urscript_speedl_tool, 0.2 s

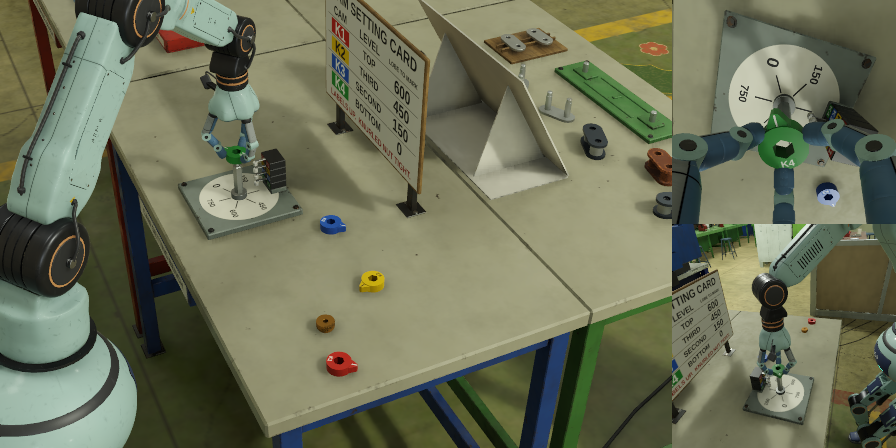R -192 1070 1617, -1 100 0, 98 1 18, 36, tips 0 -26 146, 23 13 146, -22 13 146. Base. Camera 1194, 0 61 79, 100 0 0

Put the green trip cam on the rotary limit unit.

speedl(in_tool([0.000, 0.000, 0.054, 0.00, 0.00, 0.00]), a=5)
rq_move(218)
set_thumb([0.000, 0.000, 0.000])
set_index([0.000, 0.000, 0.000])
set_middle([0.000, 0.000, 0.000])
set_base([0.000, 0.000, 0.00])
